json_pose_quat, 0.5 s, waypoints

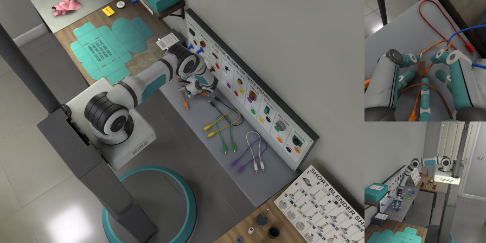R 565 216 32, -7 68 -73, 97 -13 -21, 43, tips 0 -30 147, 29 -9 147, 17 24 146, -17 23 146, -29 -9 147. Base. Camera -69 -649 1692, 25 38 -89, 75 -66 -7
{"arm": {"position": [0.565, 0.216, 0.032], "rotation": [0.308, -0.724, -0.584, -0.198], "gripper": 0.043, "thumb": [0.000, -0.030, 0.147], "index": [0.029, -0.009, 0.147], "middle": [0.017, 0.024, 0.146], "ring": [-0.017, 0.023, 0.146], "little": [-0.029, -0.009, 0.147]}, "base": [0.000, 0.000, 0.000]}

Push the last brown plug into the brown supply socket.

{"arm": {"position": [0.564, 0.217, 0.027], "rotation": [0.307, -0.725, -0.584, -0.198], "gripper": 0.044, "thumb": [0.000, -0.029, 0.147], "index": [0.029, -0.010, 0.147], "middle": [0.018, 0.024, 0.146], "ring": [-0.019, 0.025, 0.147]}}
